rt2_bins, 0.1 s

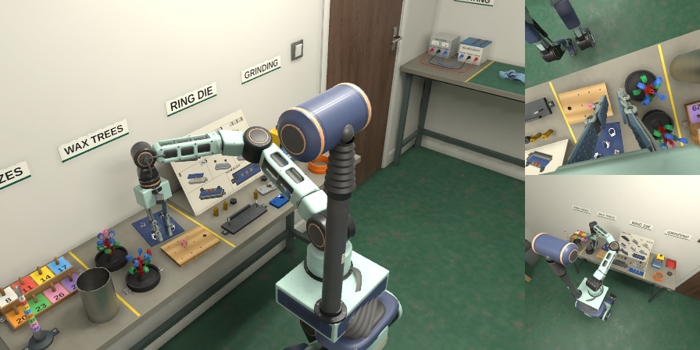R 494 271 157, -12 1 -99, 3 100 1, 23. Base. Camera -562 857 1135, 59 -59 -55, -72 -69 -3

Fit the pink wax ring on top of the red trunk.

0 129 121 127 131 138 104 213 128 128 128
